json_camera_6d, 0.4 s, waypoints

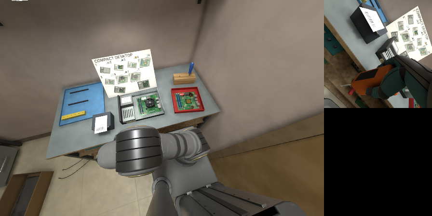R -234 207 665, 20 45 87, -28 -82 49, 36, tips 12 13 104, 18 62 105, 4 62 105. Base. Camera 744, 0 -50 -86
{"arm": {"position": [-0.234, 0.207, 0.665], "rotation": [-0.938, 0.344, 0.043, -0.279, -0.824, 0.493], "gripper": 0.036, "thumb": [0.012, 0.013, 0.104], "index": [0.018, 0.062, 0.105], "middle": [0.004, 0.062, 0.105]}, "base": [0.000, 0.000, 0.000]}

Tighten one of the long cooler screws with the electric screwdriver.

{"arm": {"position": [-0.233, 0.208, 0.663], "rotation": [-0.939, 0.342, 0.044, -0.277, -0.824, 0.495], "gripper": 0.021, "thumb": [0.016, 0.041, 0.097], "index": [0.017, 0.044, 0.101], "middle": [0.003, 0.053, 0.102]}, "base": [0.000, 0.000, 0.000]}
